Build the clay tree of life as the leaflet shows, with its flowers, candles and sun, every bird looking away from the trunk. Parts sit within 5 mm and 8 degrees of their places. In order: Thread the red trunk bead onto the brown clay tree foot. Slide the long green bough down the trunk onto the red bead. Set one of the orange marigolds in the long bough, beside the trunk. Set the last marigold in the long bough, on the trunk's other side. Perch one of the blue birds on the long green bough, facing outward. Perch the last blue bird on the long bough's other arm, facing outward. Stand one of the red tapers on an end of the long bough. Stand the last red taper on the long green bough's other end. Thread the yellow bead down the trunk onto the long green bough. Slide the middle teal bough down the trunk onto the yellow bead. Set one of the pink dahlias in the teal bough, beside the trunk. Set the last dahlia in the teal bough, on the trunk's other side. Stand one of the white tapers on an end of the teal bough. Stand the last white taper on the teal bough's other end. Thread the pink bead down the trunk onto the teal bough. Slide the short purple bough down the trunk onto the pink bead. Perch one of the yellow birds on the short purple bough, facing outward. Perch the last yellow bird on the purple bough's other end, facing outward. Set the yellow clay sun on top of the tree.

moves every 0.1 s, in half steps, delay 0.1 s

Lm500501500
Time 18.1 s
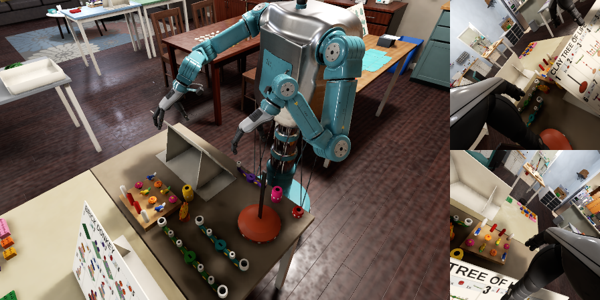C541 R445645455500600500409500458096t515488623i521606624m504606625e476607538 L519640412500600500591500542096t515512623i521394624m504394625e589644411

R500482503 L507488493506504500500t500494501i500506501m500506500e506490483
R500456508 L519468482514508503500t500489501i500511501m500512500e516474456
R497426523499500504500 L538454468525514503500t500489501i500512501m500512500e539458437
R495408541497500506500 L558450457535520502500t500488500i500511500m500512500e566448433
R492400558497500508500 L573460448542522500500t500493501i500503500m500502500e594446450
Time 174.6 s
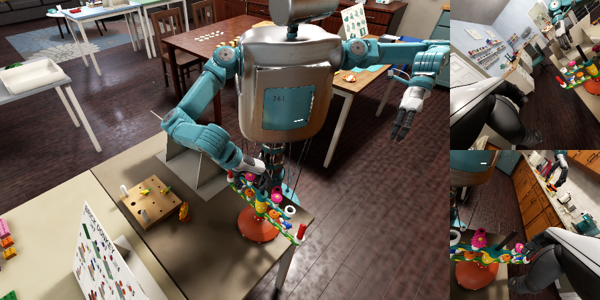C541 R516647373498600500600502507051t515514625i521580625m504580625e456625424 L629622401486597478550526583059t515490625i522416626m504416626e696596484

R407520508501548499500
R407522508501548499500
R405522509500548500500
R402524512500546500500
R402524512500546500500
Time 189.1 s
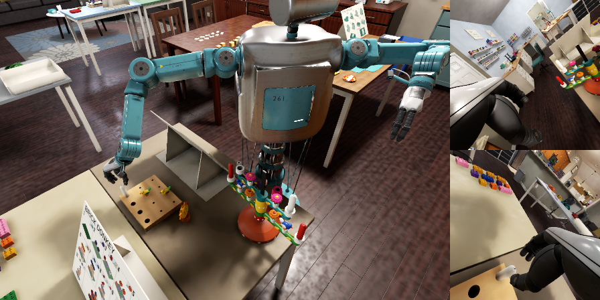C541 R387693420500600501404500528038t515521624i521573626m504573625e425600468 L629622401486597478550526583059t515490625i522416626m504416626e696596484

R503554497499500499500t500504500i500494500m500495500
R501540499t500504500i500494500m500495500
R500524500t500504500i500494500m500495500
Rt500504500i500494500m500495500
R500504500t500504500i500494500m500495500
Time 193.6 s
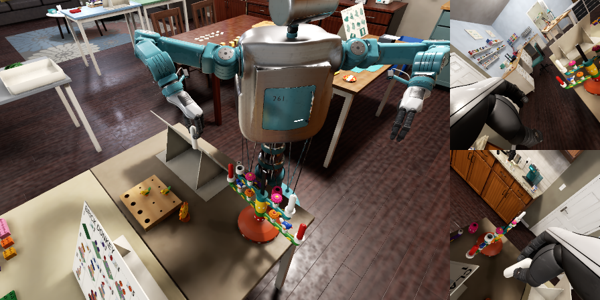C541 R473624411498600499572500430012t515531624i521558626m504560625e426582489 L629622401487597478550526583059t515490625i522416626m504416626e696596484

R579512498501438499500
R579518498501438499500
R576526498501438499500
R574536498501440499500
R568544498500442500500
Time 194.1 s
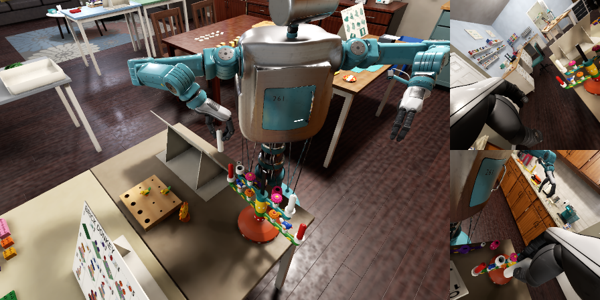C541 R496628410500600500599500487012t515532624i521558626m504560625e426596462 L629622401487597478550526583059t515490625i522416626m504416626e696596484

R559556498500444500500
R548566498500448500500e540546432
R531560500500460500500
R514548500500472500500
R504528501500486500500
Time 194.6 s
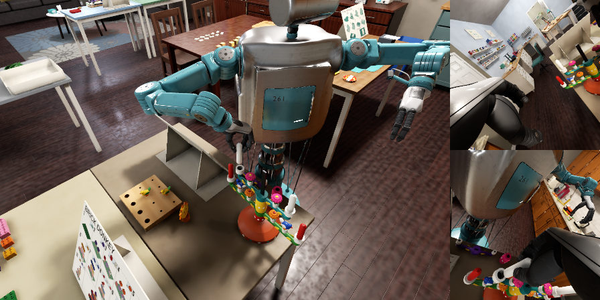C541 R510642409500600500594500534012t515532624i521558626m504560625e436610442 L629622401487597478550526583059t515490625i522416626m504416626e696596484

hold
hold
hold
hold
R499502501499500501500
R499504501
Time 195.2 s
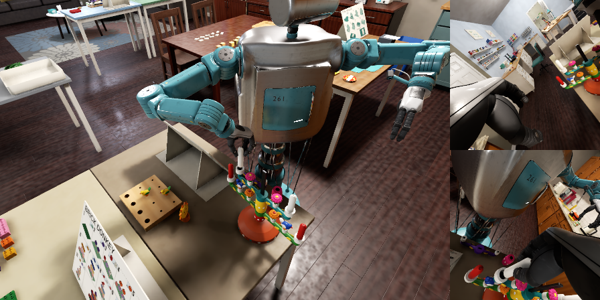C541 R511646409500600500592500540012t515532624i521558626m504560625e437612440 L629622401486597478550526583059t515490625i522416626m504416626e696596484

R500508503500500503500
R499510501
R499512501499500501500
R500512500
R500510500
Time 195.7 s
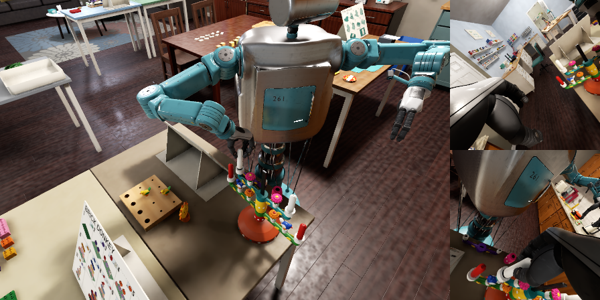C541 R510648410498600500592502540012t515532624i521558626m504560625e437612441 L629622401486597478550526583059t515490625i522416626m504416626e696596484

R500510500
R500510500
R500510500
R500510500
R500512500
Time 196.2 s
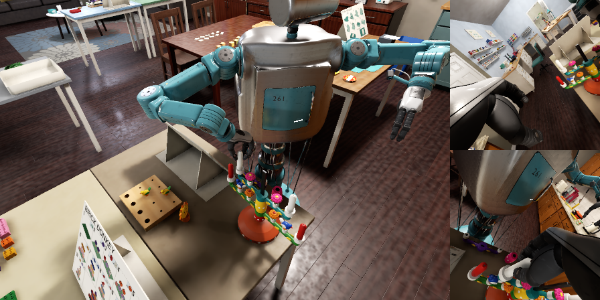C541 R510651410498600499592502540012t515532624i521558626m504560625e436613441 L629622401486597478550526583059t515490625i522416626m504416626e696596484

R500512500t501512497
R500510500
R500508500
R500506500
hold
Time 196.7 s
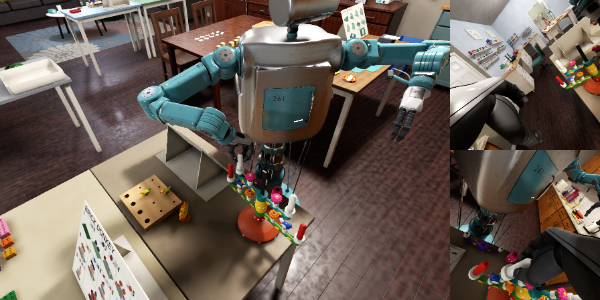C541 R510654410498600499592502540012t515531624i521558626m504560625e437614442 L629622401486597478550526583059t515490625i522416626m504416626e696596484

hold
hold
R500500500t501506499i500496499m500498499 L484494496507500504500t500504500i500496500m500496500
R500498500t500501500i500499500m500499500 L465496493514500511500
Rt500499500i500501500m500501500 L444520491521498519500
R500494500t500499500i500502500m500502500 L429552494524498521500
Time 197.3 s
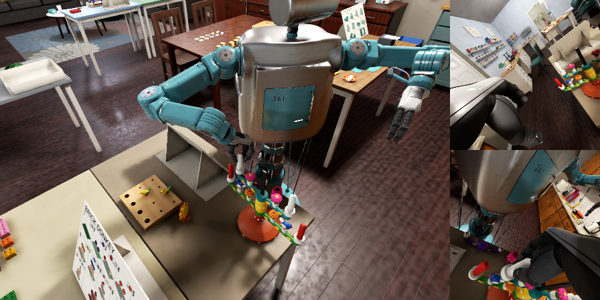C541 R510654410498600499592502540014t515531625i521558626m504560625e436614442 L625621401483597482549524584065t515493625i522413626m504413626e695600479

R500482500t500498500i500502500m500503500 L422572501525498523500
R499466499t500498500i500503500m500503500 L421580508524498521500
R494448497501508499500t500492500i500511500m500508500 L422584512521496519500
R487434493501520496500t501491500i500513500m500510500 L424586513520496520500
R472434486501536493500t501494500 L425586512518496519500
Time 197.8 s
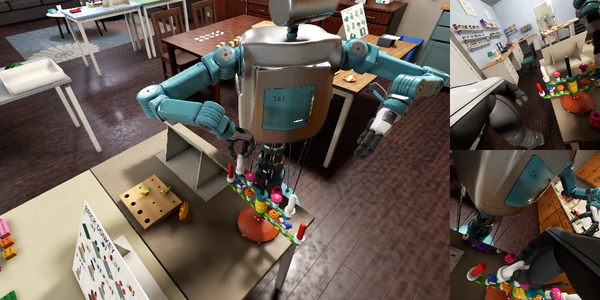C541 R510647409499600499592501538023t514526625i521564626m504565625e436612441 L605639402465594503543513589067t515494625i522413626m504412626e689617465

R458440477503552489500i500504499 L425588512517496517500
R448452470503562486500 L422588512515496516500
R444460468502566484500 L422590515513496516500
R442466467499566484500 L422592515511496514500
R441470468497564486500 L425592515511496514500
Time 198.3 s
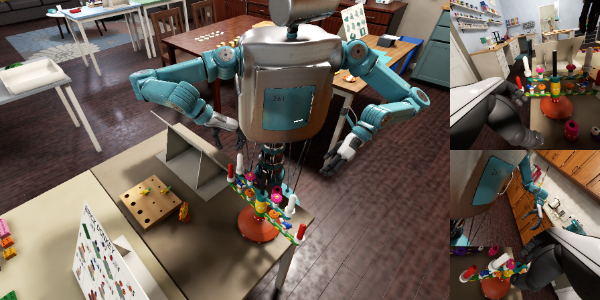C541 R499632403509600499599491492038t515520625i521573625m504573625e428601457 L584662406451585516539506592067t515494625i522413626m504412626e678636461

R441472468494564486500 L426594513510496513500
R442474470493564487500 L429598513510496510500
R447476471492560489500 L435598514507496507500
R452478474492554491500e504464552 L442594515504496507500
R463484480494540494500 L456578512
